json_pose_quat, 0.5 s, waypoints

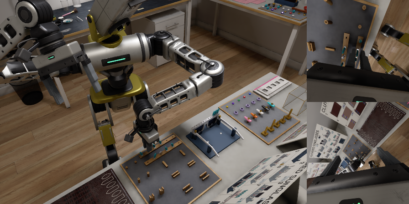R 431 -152 433, 40 19 -90, -36 -87 -34, 110. L 373 31 48, 0 0 -100, -96 -28 0, 14. Base. Camera 935 -95 799, -72 21 -66, 32 94 -5
{"right": {"position": [0.431, -0.152, 0.433], "rotation": [0.138, -0.950, 0.215, -0.180], "gripper": 0.110}, "left": {"position": [0.373, 0.031, 0.048], "rotation": [0.001, 0.800, -0.601, 0.001], "gripper": 0.014}, "base": [0.000, 0.000, 0.000]}

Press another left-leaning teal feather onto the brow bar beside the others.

{"left": {"position": [0.373, 0.031, 0.038]}}
